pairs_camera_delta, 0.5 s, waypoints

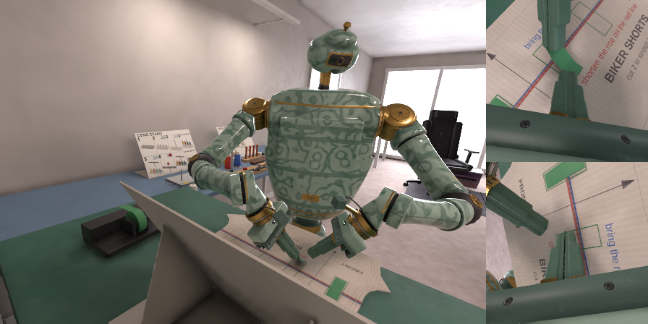R 123 223 582, 60 78 19, -59 59 -54, 0. L 178 227 594, -71 60 35, 26 -24 94, 0. Base. Camera 404, 5 -97 -25

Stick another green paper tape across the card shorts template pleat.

R: position x=-7 y=+24 z=-1 rotation rx=-0.1 ry=+0.0 rz=+0.1 | L: position x=-32 y=+17 z=+17 rotation rx=-0.2 ry=-0.2 rz=+0.0 grip=+1 | base forward=+0 left=+0 turn_left=+0.0
